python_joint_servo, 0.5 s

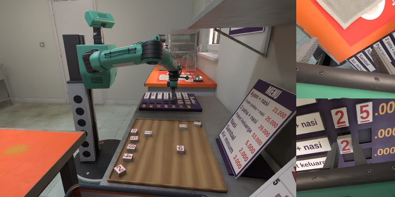R joints 102 33 -114 102 96 -71 73, 575 -138 61, 0 0 -100, -12 -99 0, 27. L joints 102 52 -84 111 -77 102 -84, 520 242 254, 0 -1 -100, 56 -83 0, 110. Torso joints 566. Base. Camera 376 -1247 424, 2 95 -32, 100 -2 -2
right.servo_j([1.772, 0.574, -1.981, 1.781, 1.677, -1.241, 1.279])
right.gripper.move(0.027)
left.servo_j([1.786, 0.901, -1.463, 1.946, -1.338, 1.772, -1.471])
left.gripper.move(0.110)
torso.move(0.566)
base.move(0.000, 0.000, 0.000)

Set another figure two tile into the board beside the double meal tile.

right.servo_j([1.739, 0.567, -1.991, 1.772, 1.647, -1.218, 1.286])
right.gripper.move(0.000)
